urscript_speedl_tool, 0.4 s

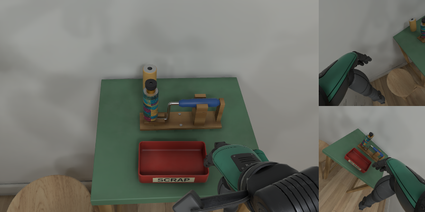R 113 478 230, 0 100 0, -13 0 99, 96, tips 15 -12 123, 21 106 124, 4 106 125, -13 107 122, -28 104 102. L -288 411 339, 0 100 0, 13 0 -99, 96, tips 15 12 123, 21 -106 124, 4 -106 125, -13 -107 122, -28 -104 102. Base. Camera 708, 2 75 66, 100 -3 0

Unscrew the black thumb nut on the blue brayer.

speedl(in_tool([0.000, 0.000, 0.000, 0.00, 0.00, 0.00]), a=5) # right
rq_move(0) # right
set_thumb([0.000, 0.000, 0.000]) # right
set_index([0.000, 0.000, 0.000]) # right
set_middle([0.000, 0.000, 0.000]) # right
set_ring([0.000, 0.000, 0.000]) # right
set_little([0.000, 0.000, 0.000]) # right
speedl(in_tool([0.000, 0.000, 0.000, 0.00, 0.00, 0.00]), a=5) # left
rq_move(0) # left
set_thumb([0.000, 0.000, 0.000]) # left
set_index([0.000, 0.000, 0.000]) # left
set_middle([0.000, 0.000, 0.000]) # left
set_ring([0.000, 0.000, 0.000]) # left
set_little([0.000, 0.000, 0.000]) # left
set_base([0.129, -0.048, -0.005])
